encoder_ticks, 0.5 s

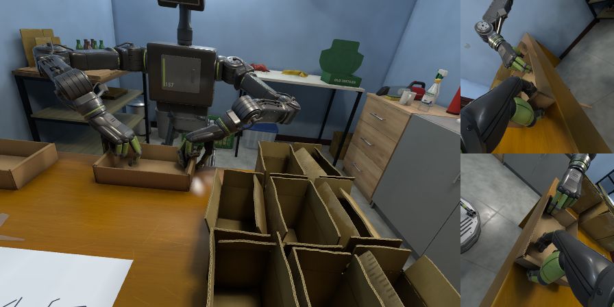R joints 91 33 -93 78 114 -64 -48, 531 -91 20, 1 -8 -100, 5 100 -8, 51, tips 15 17 124, 23 85 125, 7 79 125, -9 41 61, -21 40 55. L joints 66 44 -61 91 102 -61 -59, 528 120 21, 25 -17 -95, 1 99 -17, 19, tips 16 -34 123, 24 -69 125, 7 -68 125, -10 -41 61, -22 -40 56. Torso joints 234. Base. Camera 1134 190 384, -89 5 -46, 0 99 11
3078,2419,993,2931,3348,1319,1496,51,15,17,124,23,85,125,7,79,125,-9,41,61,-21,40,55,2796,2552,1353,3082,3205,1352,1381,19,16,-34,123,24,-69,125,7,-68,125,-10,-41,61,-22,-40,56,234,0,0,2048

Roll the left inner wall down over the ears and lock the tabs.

3076,2415,982,2931,3335,1318,1499,57,15,11,124,23,82,125,7,84,125,-9,40,66,-21,39,59,2759,2563,1388,3070,3259,1373,1333,3,17,-47,119,22,-58,123,6,-57,122,-10,-41,61,-22,-40,54,234,0,0,2048
